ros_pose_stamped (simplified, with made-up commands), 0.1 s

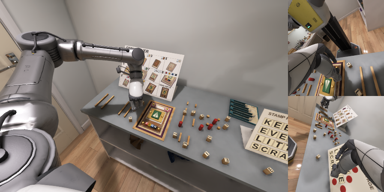R 499 -419 153, 0 0 -100, 50 87 0, 9, tips 17 33 122, 18 69 124, 7 47 80, -11 43 71. L 483 257 100, 1 -2 -100, 87 49 0, 9, tips 17 -33 122, 18 -70 124, 6 -47 80, -11 -44 72. Base. Head 26 41. Camera 131 35 541, 68 32 -66, 43 -90 0
right_pose: {position: {x: 0.4991, y: -0.4190, z: 0.1527}, orientation: {x: 0.259, y: 0.966, z: 0.000, w: 0.000}}
right_gripper: {position: 0.0093}
right_thumb: {thumb_x: 0.0167, thumb_y: 0.0327, thumb_z: 0.1225}
right_index: {index_x: 0.0179, index_y: 0.0695, index_z: 0.1238}
right_middle: {middle_x: 0.0070, middle_y: 0.0468, middle_z: 0.0798}
right_ring: {ring_x: -0.0108, ring_y: 0.0432, ring_z: 0.0710}
left_pose: {position: {x: 0.4829, y: 0.2570, z: 0.0999}, orientation: {x: 0.503, y: 0.864, z: -0.005, w: 0.008}}
left_gripper: {position: 0.0092}
left_thumb: {thumb_x: 0.0168, thumb_y: -0.0329, thumb_z: 0.1219}
left_index: {index_x: 0.0185, index_y: -0.0697, index_z: 0.1241}
left_middle: {middle_x: 0.0063, middle_y: -0.0467, middle_z: 0.0795}
left_ring: {ring_x: -0.0108, ring_y: -0.0435, ring_z: 0.0715}
base: {forward: 0.0000, left: 0.0000, turn_left: 0.000}
head: {pan: 0.446, tilt: 0.721}

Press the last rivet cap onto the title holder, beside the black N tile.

right_pose: {position: {x: 0.4990, y: -0.4187, z: 0.1528}, orientation: {x: 0.259, y: 0.966, z: -0.001, w: 0.000}}
right_gripper: {position: 0.0094}
right_thumb: {thumb_x: 0.0170, thumb_y: 0.0328, thumb_z: 0.1225}
right_index: {index_x: 0.0183, index_y: 0.0688, index_z: 0.1236}
right_middle: {middle_x: 0.0069, middle_y: 0.0471, middle_z: 0.0799}
right_ring: {ring_x: -0.0109, ring_y: 0.0438, ring_z: 0.0702}
left_pose: {position: {x: 0.4901, y: 0.3205, z: 0.1202}, orientation: {x: 0.442, y: 0.897, z: -0.001, w: 0.003}}
left_gripper: {position: 0.0096}
left_thumb: {thumb_x: 0.0169, thumb_y: -0.0328, thumb_z: 0.1219}
left_index: {index_x: 0.0182, index_y: -0.0698, index_z: 0.1240}
left_middle: {middle_x: 0.0063, middle_y: -0.0472, middle_z: 0.0794}
left_ring: {ring_x: -0.0108, ring_y: -0.0435, ring_z: 0.0716}
base: {forward: 0.0000, left: -0.0001, turn_left: 0.000}
